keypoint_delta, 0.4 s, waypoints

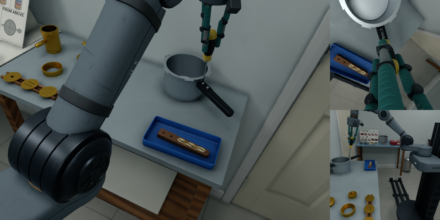R 157 328 626, 13 98 17, 50 -21 84, 32. Base. Camera 592, 7 69 72, 99 -10 0

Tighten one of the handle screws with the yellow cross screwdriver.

R498506499528492525478507476
